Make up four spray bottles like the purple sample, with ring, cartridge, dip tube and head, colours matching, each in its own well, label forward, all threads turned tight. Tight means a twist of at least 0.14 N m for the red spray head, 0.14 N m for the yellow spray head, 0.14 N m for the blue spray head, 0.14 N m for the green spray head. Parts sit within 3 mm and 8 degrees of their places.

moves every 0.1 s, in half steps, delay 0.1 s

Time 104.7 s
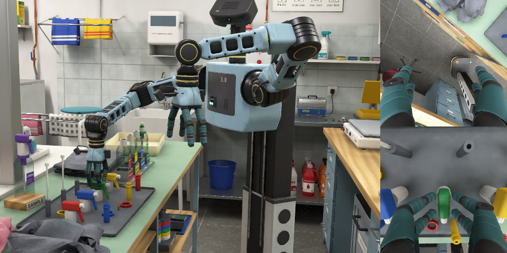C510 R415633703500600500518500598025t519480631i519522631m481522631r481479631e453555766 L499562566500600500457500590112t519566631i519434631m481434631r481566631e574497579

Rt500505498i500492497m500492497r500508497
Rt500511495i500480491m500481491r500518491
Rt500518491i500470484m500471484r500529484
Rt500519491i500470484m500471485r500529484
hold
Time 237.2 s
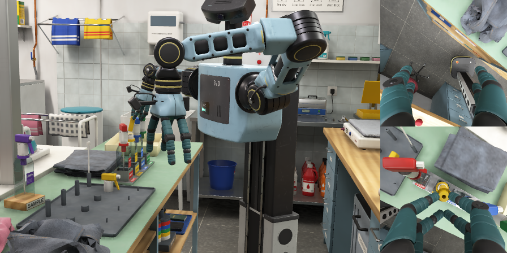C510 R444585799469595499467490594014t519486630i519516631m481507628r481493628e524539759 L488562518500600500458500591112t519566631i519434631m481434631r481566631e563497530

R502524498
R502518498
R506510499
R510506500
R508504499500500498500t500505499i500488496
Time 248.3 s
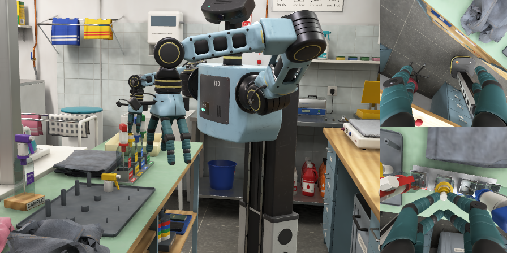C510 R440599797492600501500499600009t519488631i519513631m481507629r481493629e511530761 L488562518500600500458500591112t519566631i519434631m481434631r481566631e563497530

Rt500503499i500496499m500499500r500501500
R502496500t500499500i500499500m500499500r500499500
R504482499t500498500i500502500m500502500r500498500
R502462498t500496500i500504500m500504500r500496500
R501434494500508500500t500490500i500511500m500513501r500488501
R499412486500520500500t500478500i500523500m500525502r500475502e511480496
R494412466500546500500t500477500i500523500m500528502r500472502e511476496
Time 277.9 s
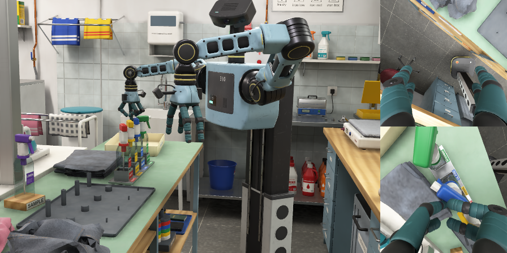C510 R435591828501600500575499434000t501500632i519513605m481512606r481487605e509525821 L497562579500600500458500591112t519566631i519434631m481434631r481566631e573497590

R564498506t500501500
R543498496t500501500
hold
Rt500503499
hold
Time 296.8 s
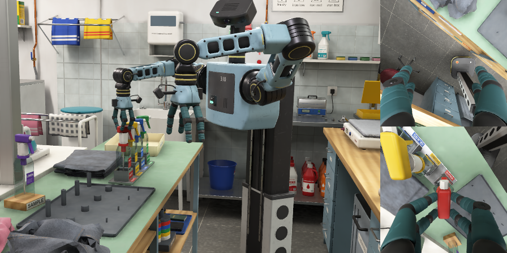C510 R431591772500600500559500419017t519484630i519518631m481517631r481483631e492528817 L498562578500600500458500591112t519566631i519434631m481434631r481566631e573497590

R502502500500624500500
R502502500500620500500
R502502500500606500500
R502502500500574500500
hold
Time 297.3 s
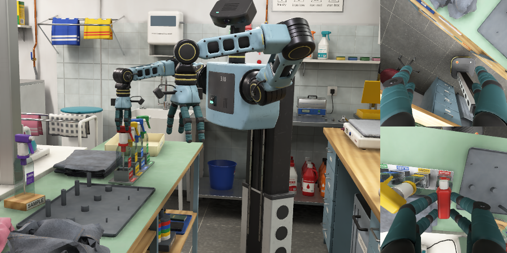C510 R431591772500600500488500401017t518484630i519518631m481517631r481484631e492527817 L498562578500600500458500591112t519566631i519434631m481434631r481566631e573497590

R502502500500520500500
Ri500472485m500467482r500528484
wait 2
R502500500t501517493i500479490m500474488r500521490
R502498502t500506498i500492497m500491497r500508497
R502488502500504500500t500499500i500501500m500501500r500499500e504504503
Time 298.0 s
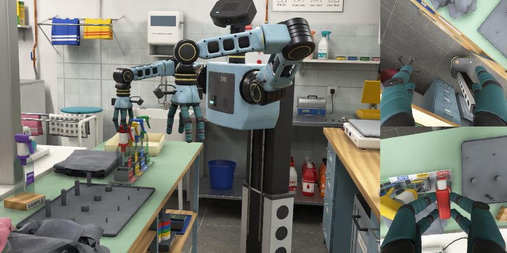C510 R431591772500600500472500404018t518482631i519516631m481519631r481485631e492527817 L498562579500600500458500591112t519566631i519434631m481434631r481566631e573497590

R502476509500498500500t500497500i500503500m500503500r500497500e508502503
R507462528500478502500t500495500i500505500m500504500r500495500e521494506
R511454551500456500500t501483500i500518500m500516500r500480500
R517462572500436500500t501480500i500522500m500520499r500476500
R519476587500422500500t501484500i500518500m500515499r500481500
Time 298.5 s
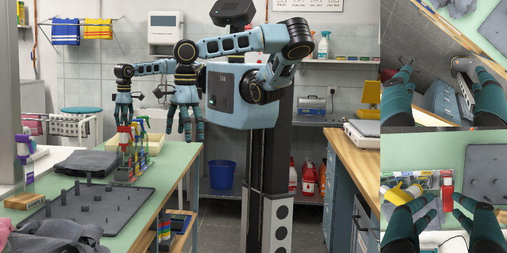C510 R432586777500600500485500401039t518471631i519527631m481529632r481474631e495526818 L497562578500600500458500591112t519566631i519434631m481434631r481566631e573497590

R518486593500416500500i500510500
R516492592500416500500t500498500
R514494580502428500500i500501500
R513494561502442500500
R509496540502462500500
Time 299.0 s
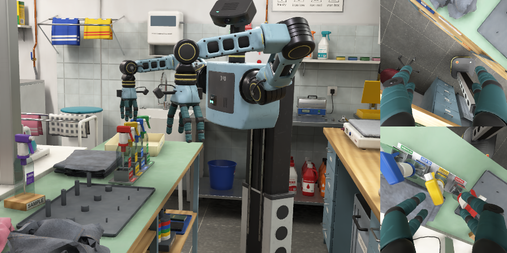C510 R435583794500600499538499407064t518460631i519540631m481540631r481460631e506521820 L498562579500600500458500591112t519566631i519434631m481434631r481566631e573497590

R506496521502478500500
R504498511
hold
hold
hold
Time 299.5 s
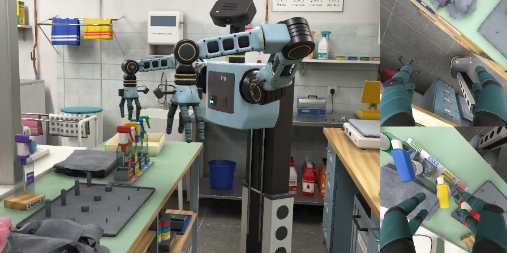C510 R435583798500600500550500413064t518460631i519540631m481540631r481460631e508520820 L498562579500600500458500591112t519566631i519434631m481434631r481566631e573497590

hold
hold
hold
R502506498500488500500t500512500i500488500m500488500r500512500
R502514498500478500500
R502532498500476500500t500512500i500488500m500488500r500512500
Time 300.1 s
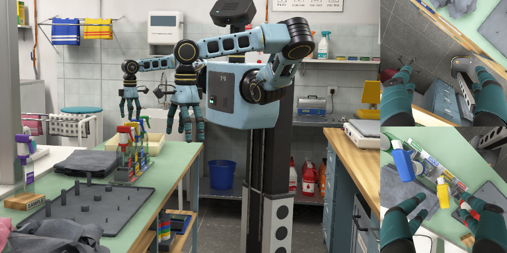C510 R435583798500600500551500414061t518462631i519539631m481539631r481461631e508520820 L498562579500600500458500591112t519566631i519434631m481434631r481566631e573497590

R504546501500480500500t500512500i500488500m500488500r500512500
R504544501t500512500i500488500m500488500r500512500e496510501
R504534501t500512500i500488500m500488500r500513500
Rt500505500i500488500m500488500r500512500
R502508500t500501500i500494500m500495500r500506500
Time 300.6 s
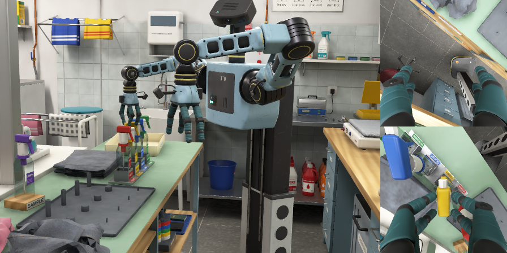C510 R435591798500600500561500421023t518481631i519520631m481520631r481480631e507521820 L498562579500600500458500591112t519566631i519434631m481434631r481566631e573497590

Rt500505498i500493497m500494498r500507497
Rt500514495i500482492m500483493r500520491
Rt500521491i500472485m500473486r500530484
Rt500522490i500469483m500470484r500532482
R502504500498506500500r500531483
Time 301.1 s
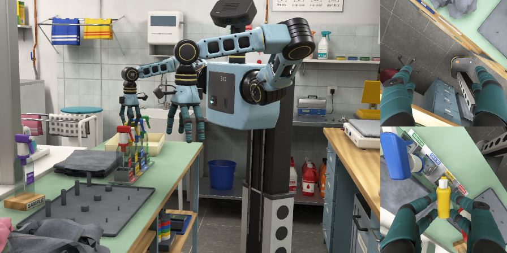C510 R435591798500600501561500421018t518483631i519517631m481517631r481483631e507522820 L498562578500600500458500591112t519566631i519434631m481434631r481566631e573497590

R502502500500540500500
R502502500500580500500
R502502500500610500500
R502502500500624500500e500496500
R502502500500618502500
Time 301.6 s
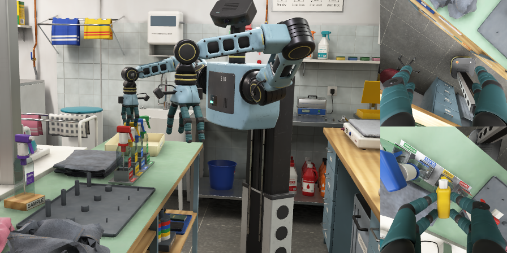C510 R435591798500600500533500406017t518483631i519517631m481517631r481483631e507521820 L498562578500600500458500591112t519566631i519434631m481434631r481566631e573497590

R502502500500604500500
R504502501500572500500
R504502501500542500500
hold
Ri500472485m500468483r500527485
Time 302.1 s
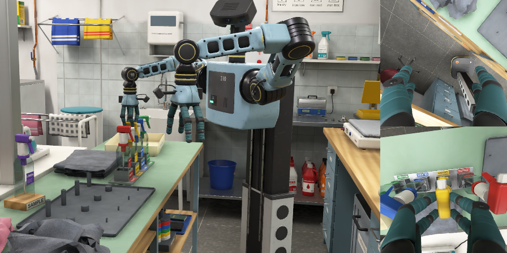C510 R435591798500600500473500404017t518482631i519516630m481519631r481485630e507520820 L498562579500600500458500591112t519566631i519434631m481434631r481566631e573497590

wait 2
R502500500t501517493i500479490m500475489r500521490
R502498500t500506498i500492497m500491497r500507497
R502488502500504500500t500499500i500501500m500501500r500499500
R505476507500498500500t500497500i500503500m500503500r500497500
R507462528500480500500t500495500i500505500m500505500r500495500
R513454551500456500500t501483500i500519500m500516500r500480500
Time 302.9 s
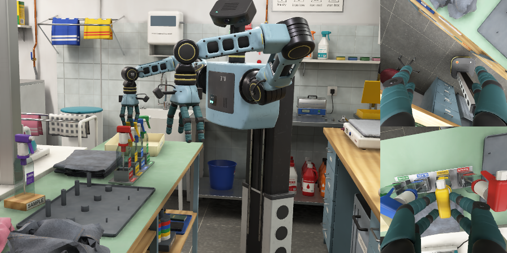C510 R435590798500600500471500404022t517480631i519518631m481522631r481483631e507520820 L497562579500600500458500591112t519566631i519434631m481434631r481566631e573497590

R517462574500434500500t501480500i500522500m500520500r500476500e534498502
R518474589500420500500t501485500i500518500m500515500r500481500e534502502
R519486595500414500500e532504502
R519492595500414500500m500502500e526502501
R515494582500426500500e518504501
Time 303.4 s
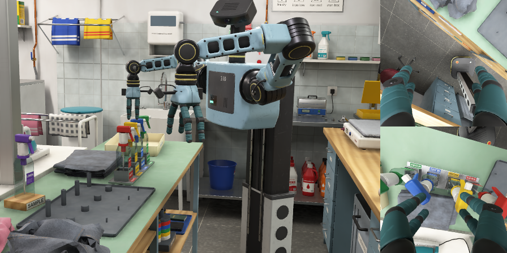C510 R438584812500600500512500401062t518460631i519539631m481540631r481461631e513519820 L498562579500600500458500591112t519566631i519434631m481434631r481566631e573497590

R513496563502442500500
R511496541502462500500
R508498522502478500500
hold
R503498505
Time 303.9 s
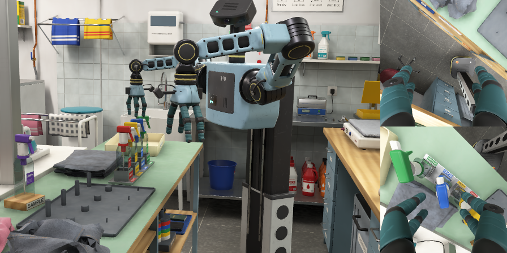C510 R440583824500600500548500413064t518460631i519540631m481540631r481460631e516520820 L498562579500600500458500591112t519566631i519434631m481434631r481566631e573497590

hold
hold
hold
hold
R502506498500490500500t500506500i500494500m500495500r500506500
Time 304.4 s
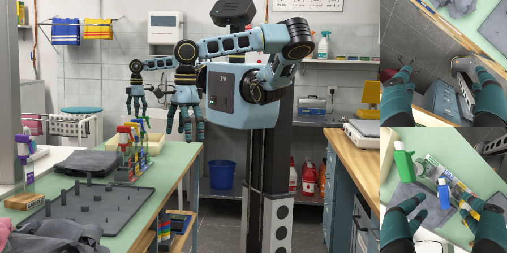C510 R440583824500600500550500413064t518460631i519540631m481540631r481460631e516520820 L498562579500600500458500591112t519566631i519434631m481434631r481566631e573497590

R501516496500480500500t500512500i500488500m500489500r500512500
R501534496500478500500t500512500i500488500m500489500r500512500
R503546496500484500500t500512500i500488500m500488500r500512500
R502544498t500512500i500488500m500488499r500512500
R502532498t500512500i500488500m500487499r500512500
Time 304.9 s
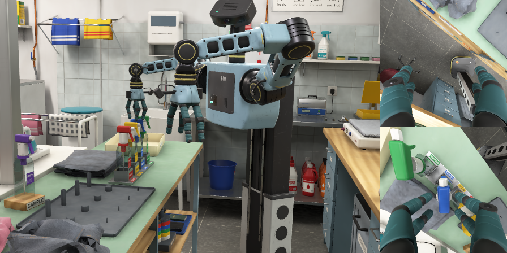C510 R440588824500600500559500419037t518474631i519527631m481529632r481473631e515520820 L498562579500600500458500591112t519566631i519434631m481434631r481566631e573497590

R502518498t500512500i500488500m500487500r500512500
Rt500505500i500495500m500489500r500505500
Rt501500500i500501500m500501500r500502500
Rt500509496i500487495m500489495r500512495
Rt500517492i500475489m500478489r500524489
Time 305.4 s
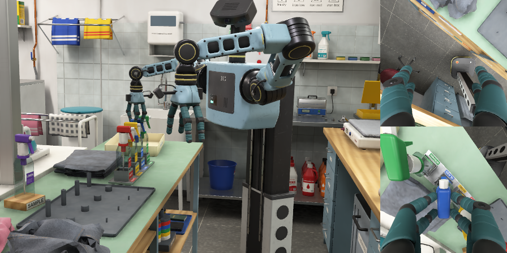C510 R440591823500600500559500419021t519482632i519520632m481519632r481481632e514521820 L498562578500600500458500591112t519566631i519434631m481434631r481566631e573497590

Rt500522489i500467483m500468483r500532483
R504500501500506500500t500521490r500530484
R504500501500538500500m500470484e502502500
R504500501500576500500
R502500500500606500500
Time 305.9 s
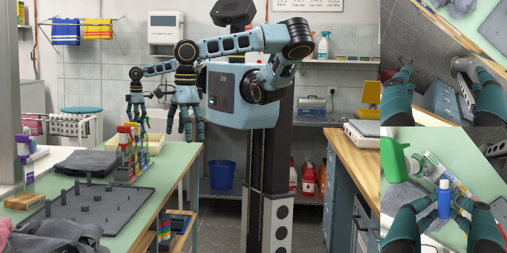C510 R440592824500600500551500414017t519484630i519518631m481518631r481484631e515521820 L498562579500600500458500591112t519566631i519434631m481434631r481566631e573497590

R502500500500620500500e498492498
R502500500500614500500
R502500500500600500500
R502500500500570500500
hold
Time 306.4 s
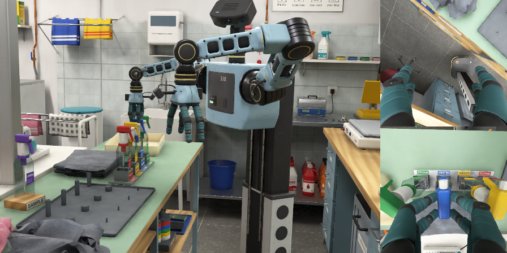C510 R440592824500600500480500402017t518484630i519518631m481518631r481484630e514519820 L498562579500600500458500591112t519566631i519434631m481434631r481566631e573497590

hold
Ri500471485r500527486
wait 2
R502498500t501517493i500478489m500475489r500520490
R502496500t500506498i500492497m500491497r500507497
R504486503502502500500t500499500i500501500m500501500r500499500
R505472507502498500500t500497500i500503500m500503500r500497500
R507460526500478500500t500495500i500505500m500505500r500495500
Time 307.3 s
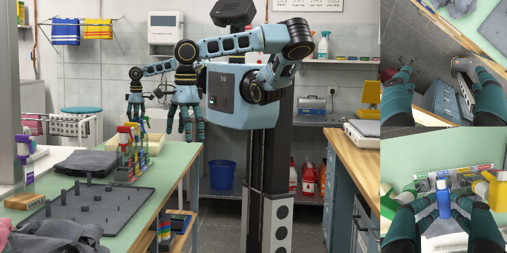C510 R440591824500600500471500404020t517481631i519517631m481521631r481485630e514519820 L498562579500600500458500591112t519566631i519434631m481434631r481566631e573497590

R513454549500456500500t501483500i500518500m500517500r500480500e514502501
R517462574500434500500t501480500i500522500m500520500r500477500e514510503
R520476589500422500500t501484500i500518500m500514500r500481500e509514504
R521488595500416500500i500510500e501516504
R519492595500416500500t500498500r500496500
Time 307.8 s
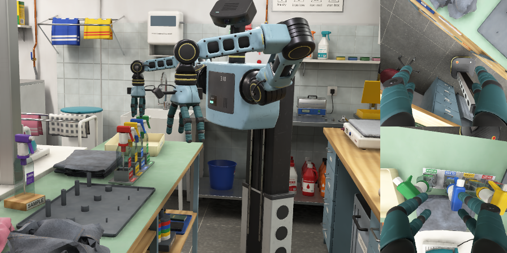C510 R442584834500600500501500400059t518462631i519537631m481538631r481464631e516519820 L498562578500600500458500591112t519566631i519434631m481434631r481566631e573497590

R518494581502426500500i500501500
R515494562502442500500
R511496539502462500500
R508498522502478500500
hold
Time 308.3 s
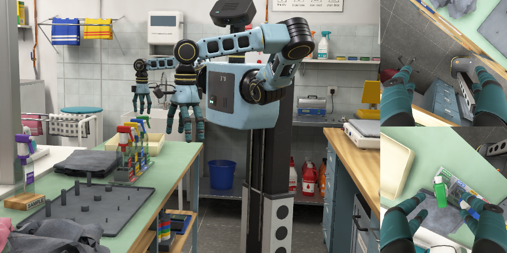C510 R444583849500600499546499411064t518460631i519540631m481540631r481460631e515522820 L498562579500600500458500591112t519566631i519434631m481434631r481566631e573497590

hold
hold
R502498500
hold
hold
R500506498500494500500t500506500i500494500m500494500r500506500
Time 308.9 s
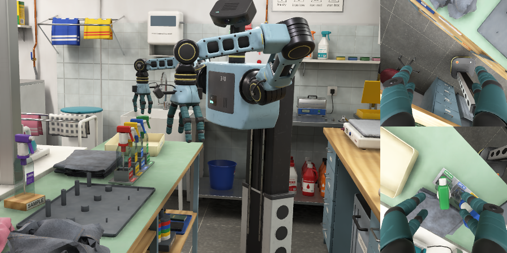C510 R445583850500600500550500413064t518460631i519540631m481540631r481460631e515522820 L498562579500600500458500591112t519566631i519434631m481434631r481566631e573497590

R498516498500490500500t500512500i500488500m500488500r500512500
R499534496500490500500t500512500m500488500r500512500
R500546498t500512500i500488500m500488500r500512500
R502544498500496502500t500512500i500488500m500488500r500512500
R502532498t500512500i500487500m500487500r500512500
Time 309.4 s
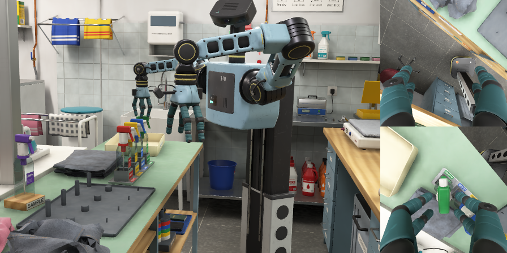C510 R444588850500600500554500416037t518474631i519527631m481527631r481473631e514522821 L498562579500600500458500591112t519566631i519434631m481434631r481566631e573497590

Rt500512500i500487500m500487500r500512500
R502506498t500503499i500495498m500495498r500504499
Rt500508496i500486494m500486494r500512495
Rt500516492i500475487m500475487r500523488
Rt500520490i500470484m500470484r500530484
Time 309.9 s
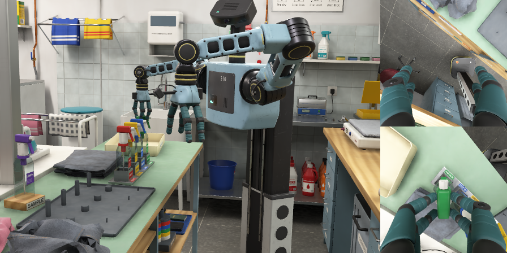C510 R444591849500600500555500416019t518482630i519518631m481517631r481482631e514523821 L498562578500600500458500591112t519566631i519434631m481434631r481566631e573497590

Rt500519491i500471485m500471485r500529485
R504500501500506500500
R502500500500536500500e500502500
R502500500500572500500
R502500500500600500500
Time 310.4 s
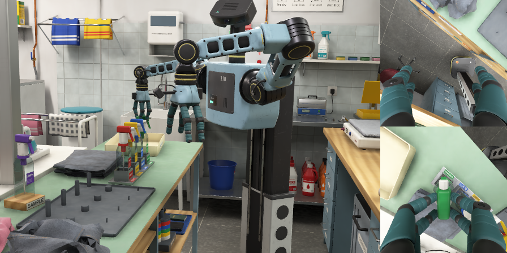C510 R444592850500600500546500411018t518483630i519517630m481517630r481483630e514523821 L498562579500600500458500591112t519566631i519434631m481434631r481566631e573497590

R502498500500612500500e496494499
R502498500500608500500
R502498500500594500500
R502498500500566500500
hold
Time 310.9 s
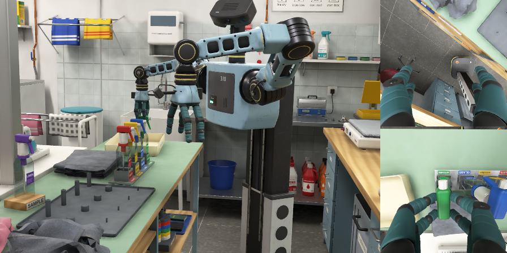C510 R444592850500600500479500402018t518483630i519517630m481517630r481483630e514522820 L498562579500600500458500591112t519566631i519434631m481434631r481566631e573497590

Ri500473486r500526486
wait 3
Rt501515494i500480491m500476489r500519491
R504494501t500505499i500493498m500491498r500507498
R513484498t500499500i500501500m500501500r500499500
R525470496t500497500i500503500m500503500r500497500
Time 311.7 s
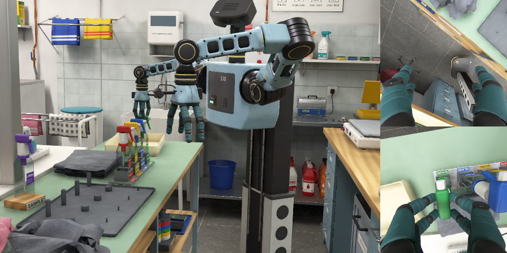C510 R444591850500600500471500404019t517481630i519516631m481520631r481484630e513521820 L498562579500600500458500591112t519566631i519434631m481434631r481566631e573497590

R546444492t500495500i500505500m500505500r500495500
R565420488t501482500i500520500m500516499r500480500e567470488
R580402486t501471500i500530500m500529499r500470501e581468482
R586396485t501477500i500526500m500523499e581470478
R576408487t501488500m500514500
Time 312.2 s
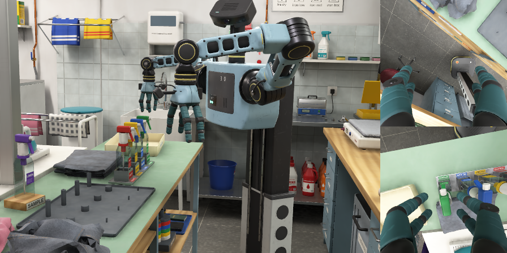C510 R454579848499600501469500405063t518458631i519537631m481539631r481464631e523517819 L498562579500600500458500591112t519566631i519434631m481434631r481566631e573497590

R561428489
R538454493
R523474496
hold
R506494499
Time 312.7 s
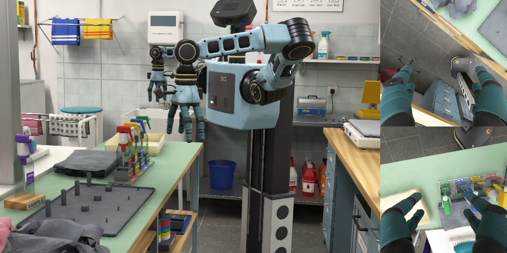C510 R464567846499600500469500405080t519452631i519548631m481548631r481453631e533513815 L498562579500600500458500591112t519566631i519434631m481434631r481566631e573497590

hold
hold
hold
hold
hold
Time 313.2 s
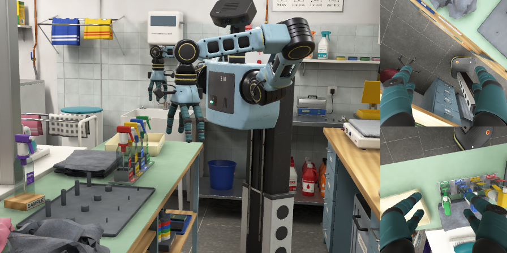C510 R464567846500600500469500405080t519452631i519548631m481548631r481452631e534512815 L498562579500600500458500591112t519566631i519434631m481434631r481566631e573497590

hold
hold
hold
hold
hold
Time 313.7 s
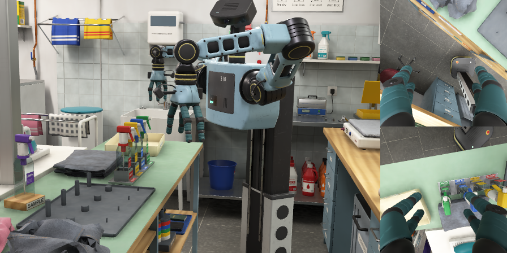C510 R464567846500600500469500405080t519452631i519548631m481548631r481452631e534512815 L498562579500600500458500591112t519566631i519434631m481434631r481566631e573497590

hold
hold
hold
hold
hold
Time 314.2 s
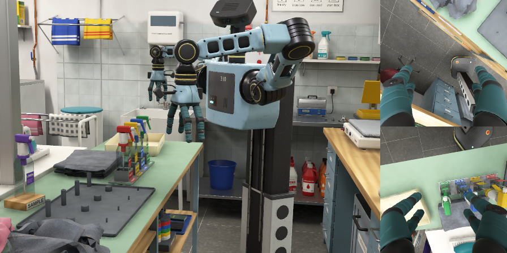C510 R464567846500600500469500405080t519452631i519548631m481548631r481452631e534512815 L498562579500600500458500591112t519566631i519434631m481434631r481566631e573497590

done
